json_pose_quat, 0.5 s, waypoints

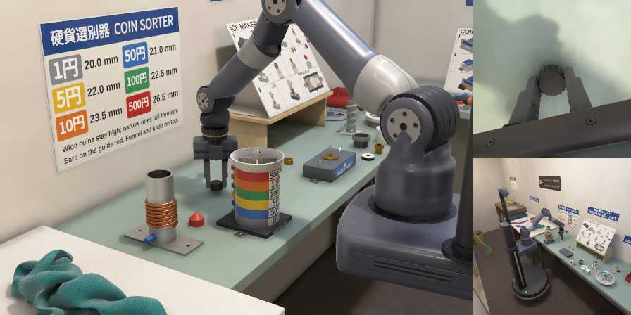R 574 -163 30, 0 1 -100, -87 -50 0, 30. Base. Camera -88 1067 586, 41 -85 -33, -90 -44 -1
{"arm": {"position": [0.574, -0.163, 0.030], "rotation": [0.002, -0.865, 0.501, 0.002], "gripper": 0.030}, "base": [0.000, 0.000, 0.000]}

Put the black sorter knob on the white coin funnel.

{"arm": {"position": [0.492, -0.106, 0.189], "rotation": [0.000, -0.843, 0.537, 0.004], "gripper": 0.000}}
